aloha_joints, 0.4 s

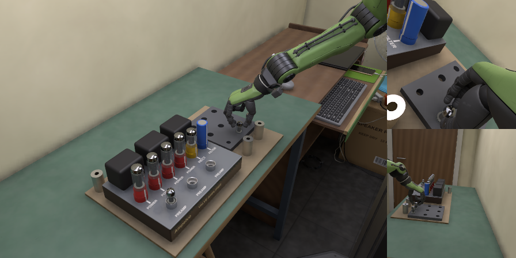R joints -30 33 103 -44 53, 316 -373 65, 0 0 -100, 88 -47 0, 23, tips 15 27 124, 24 64 126, 6 65 125, -10 40 66. Torso joints 912. Base. Camera 635 435 653, -17 -80 -58, -98 21 -1
[-0.517, 0.583, 1.801, -0.771, 0.919, 0.24, 0.015, 0.027, 0.124, 0.024, 0.064, 0.126, 0.006, 0.065, 0.125, -0.010, 0.040, 0.066, 0.912, 0.000, 0.000, 0.000]

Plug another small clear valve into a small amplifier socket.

[-0.511, 0.573, 1.785, -0.761, 0.908, 0.11, 0.015, 0.031, 0.124, 0.024, 0.055, 0.125, 0.006, 0.057, 0.125, -0.010, 0.040, 0.066, 0.912, 0.000, 0.000, 0.000]
